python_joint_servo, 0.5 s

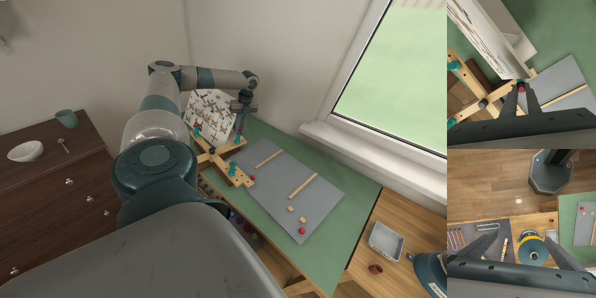R joints 112 48 -96 97 -74 99 -131, 603 -305 390, 0 0 -100, 0 100 0, 128. L joints 82 80 -93 88 91 -85 -98, 485 632 141, -10 -1 -99, 95 -28 -10, 20. Torso joints 724. Base. Head 62 45. Camera 91 70 691, 33 62 -71, 88 -47 0
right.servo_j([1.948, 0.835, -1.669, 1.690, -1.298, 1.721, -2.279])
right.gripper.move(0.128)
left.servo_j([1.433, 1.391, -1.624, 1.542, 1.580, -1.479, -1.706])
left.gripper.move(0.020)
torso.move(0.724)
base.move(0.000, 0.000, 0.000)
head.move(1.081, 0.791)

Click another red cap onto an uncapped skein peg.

right.servo_j([1.950, 0.836, -1.668, 1.692, -1.296, 1.722, -2.277])
left.servo_j([1.444, 1.490, -1.595, 1.681, 1.544, -1.421, -1.663])
left.gripper.move(0.009)
